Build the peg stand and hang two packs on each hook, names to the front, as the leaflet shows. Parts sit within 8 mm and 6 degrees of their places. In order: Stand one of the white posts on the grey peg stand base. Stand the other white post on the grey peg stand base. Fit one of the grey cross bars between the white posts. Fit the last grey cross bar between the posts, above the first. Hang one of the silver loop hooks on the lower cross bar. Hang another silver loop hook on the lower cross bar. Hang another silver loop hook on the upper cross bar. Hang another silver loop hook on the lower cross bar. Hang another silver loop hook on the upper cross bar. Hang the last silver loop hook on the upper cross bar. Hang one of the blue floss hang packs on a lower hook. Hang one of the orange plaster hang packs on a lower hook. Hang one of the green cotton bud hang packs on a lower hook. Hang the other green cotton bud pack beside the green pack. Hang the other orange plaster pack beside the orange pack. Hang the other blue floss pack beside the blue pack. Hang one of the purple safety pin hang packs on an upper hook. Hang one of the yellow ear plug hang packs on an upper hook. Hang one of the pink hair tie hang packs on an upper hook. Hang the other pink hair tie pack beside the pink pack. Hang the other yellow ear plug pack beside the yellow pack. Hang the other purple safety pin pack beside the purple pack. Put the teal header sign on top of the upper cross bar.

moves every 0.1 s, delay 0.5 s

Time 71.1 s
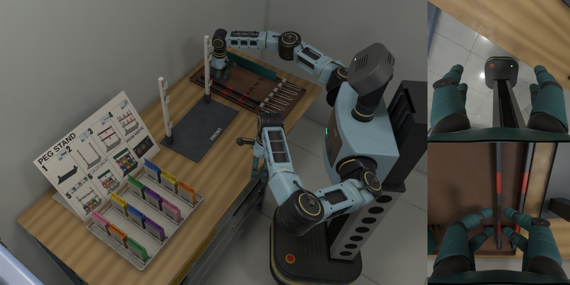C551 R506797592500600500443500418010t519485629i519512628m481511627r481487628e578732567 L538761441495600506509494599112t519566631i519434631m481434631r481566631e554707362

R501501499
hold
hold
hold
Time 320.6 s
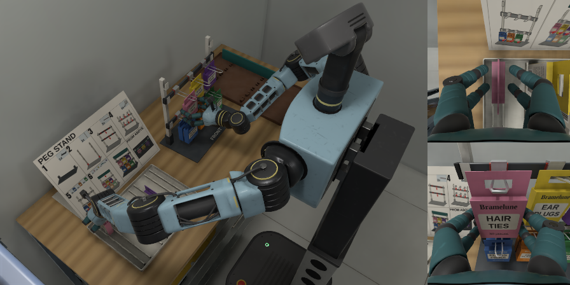C551 R474757503418522553554499584065t519460631i519541631m481541631r481460631e577711512 L399791402466591525558500581033t519524631i519475631m481476631r481525631e464691350

L502499500
hold
hold
hold
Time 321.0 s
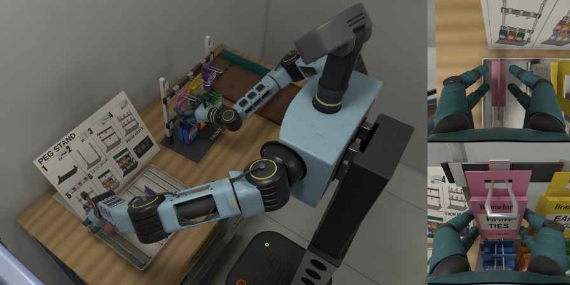C551 R470757506418522552554499584065t519460631i519541631m481541631r481460631e574710511 L399791402466591525558500581033t519524631i519475631m481476631r481525631e464692350

hold
L503498500
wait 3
Rt500505500i500493500m500492499r500507500 Lt500495500i500505500m500506500r500494500
Rt500502500i500498500m500497500r500502500
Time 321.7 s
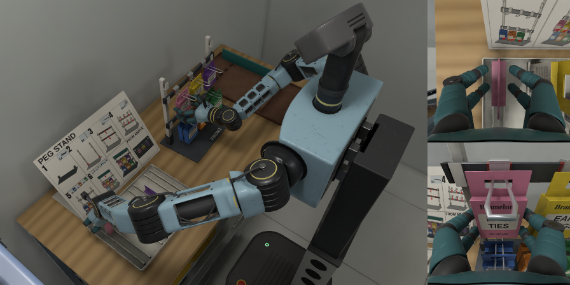C551 R470757506418523552554499584065t519460631i519541631m481541631r481460631e574710511 L399791402466591525558500581033t519524631i519475631m481476631r481525631e464692350

Rt500499500i500501500m500501500r500499500 Li500505500r500494500
Rt500497500i500503500m500503500r500497500 Lt500495500i500505500m500506500r500494500
Rt500495500i500505500m500505500r500495500 Lt500495500i500505500m500505500r500494500
Ri500504500 Li500505500m500503500r500494500
Rm500502500 Lt500499500i500503499m500504499r500496499
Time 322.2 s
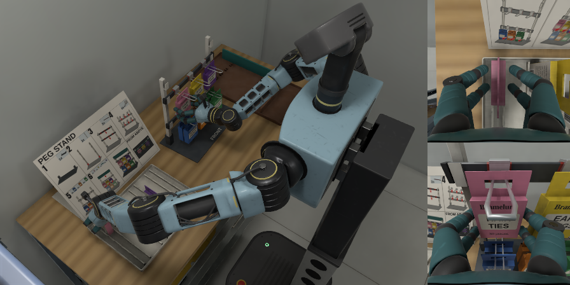C551 R470757506418523552554499584065t519460631i519541631m481541631r481460631e574710511 L400791402466591525558500581029t519522631i519477631m481478631r481522631e464692350

Ri500501500 Lt500496498i500508497m500509496r500492496
Lt500494497i500511495m500513495r500489495
Li500510496m500512495
R503499499 Li500509497m500511496
